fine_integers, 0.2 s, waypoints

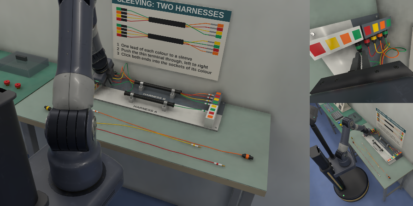R 548 220 42, 50 7 -86, 86 9 50, 7. Base. Camera -381 -430 691, 76 34 -55, 44 -89 6
54759,22027,4162,18316,20448,5672,732,0,0,0

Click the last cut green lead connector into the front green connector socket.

54848,21848,4162,18308,20492,5575,740,-1,14,7
